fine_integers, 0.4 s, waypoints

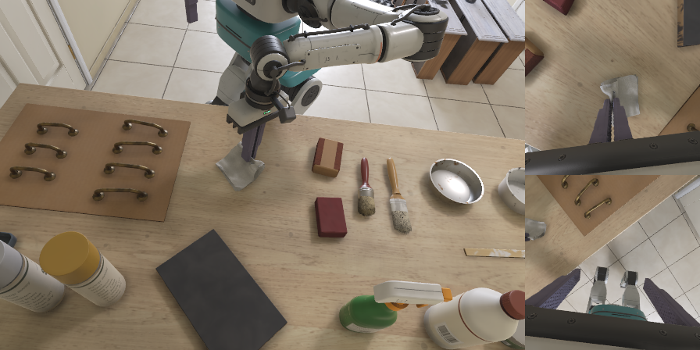R 366 70 250, 0 0 -100, 0 -100 0, 128. L 405 403 48, 12 0 -99, 99 0 12, 5. Camera 728 748 666, -41 -37 -83, -75 65 8
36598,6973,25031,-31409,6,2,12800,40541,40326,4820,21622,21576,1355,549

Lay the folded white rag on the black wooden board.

36592,6983,25011,-31410,5,-2,12800,41693,40275,7732,21334,21294,1881,468
